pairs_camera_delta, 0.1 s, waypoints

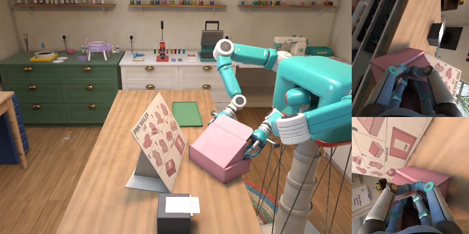R 167 85 1387, -66 73 -17, 75 66 -10, 0, tips 0 -7 122, 10 0 121, 0 6 123, -7 0 122. L 295 160 1231, -68 71 -17, 11 -14 -98, 3, tips 0 8 122, 10 0 123, 0 -8 123, -9 0 123. Base. Camera 773, 1 -90 -43

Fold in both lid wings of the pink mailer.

R: position x=+1 y=+0 z=+0 rotation rx=+0.1 ry=+0.1 rz=+0.4 grip=+1 thumb thumb_x=-2 thumb_y=+30 thumb_z=-28 index index_x=-34 index_y=+0 index_z=-32 middle middle_x=-2 middle_y=-40 middle_z=-50 ring ring_x=+38 ring_y=+0 ring_z=-42 | L: position x=-1 y=-1 z=+1 rotation rx=-0.2 ry=+0.1 rz=-0.2 grip=+1 thumb thumb_x=+0 thumb_y=+1 thumb_z=-1 index index_x=+1 index_y=+0 index_z=-1 middle middle_x=+0 middle_y=-2 middle_z=-1 ring ring_x=-1 ring_y=+0 ring_z=-1 | base forward=+1 left=+0 turn_left=+0.0
